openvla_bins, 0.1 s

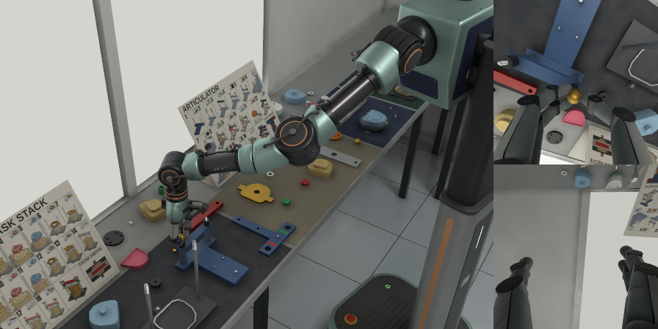R 430 -416 2060, -69 -20 69, -67 53 -52, 126, tips 0 -75 146, 12 74 147, -12 74 147. L -181 200 1584, 0 80 60, -22 58 -78, 9, tips 0 14 145, 12 -14 146, -12 -12 146. Base. Camera 2019, 0 -81 -59

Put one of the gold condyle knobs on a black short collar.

128 128 128 128 128 128 255 128 128 128 128 128 128 128 128 128 128 128 128 127 159 151 0 128 128 128 128 128 128 128 128 128 128 128 128
